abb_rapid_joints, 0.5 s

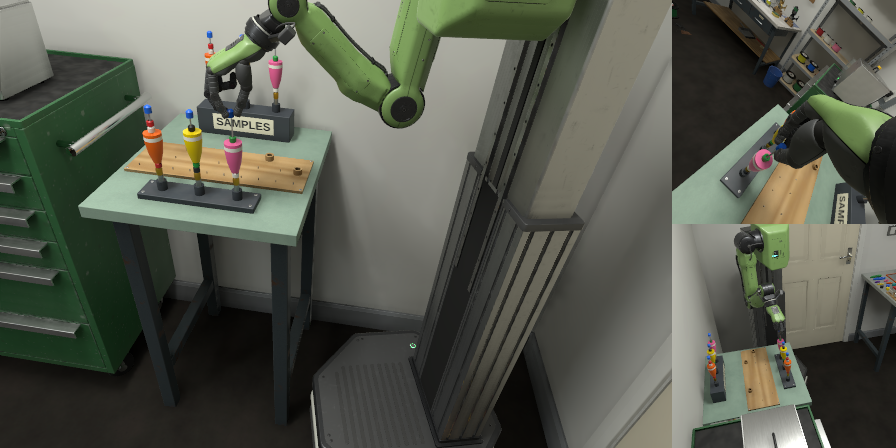R joints 0 1 134 -96 0, 432 -159 209, 2 -1 -100, 100 0 2, 7, tips 15 36 124, 23 57 126, 6 59 125, -10 41 61. Torso joints 852. Base. Camera 360 676 548, -14 -80 -59, -99 13 7
MoveAbsJ [-0.2,0.7,133.9,-95.8,0.4], vmax, fine, tool0;
g_MoveTo 7.3;
Set_thumb [15.0,35.7,124.5];
Set_index [23.5,57.0,125.5];
Set_middle [6.1,58.9,125.1];
Set_ring [-10.1,41.2,61.4];
Set_torso [852.5];
Set_base [0.0,0.0,0.0];

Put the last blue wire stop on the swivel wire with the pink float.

MoveAbsJ [-1.4,0.6,132.7,-93.4,0.2], vmax, fine, tool0;
g_MoveTo 12.9;
Set_thumb [14.9,32.3,124.5];
Set_index [23.8,60.7,125.9];
Set_middle [6.1,62.3,125.5];
Set_ring [-10.1,41.2,61.3];
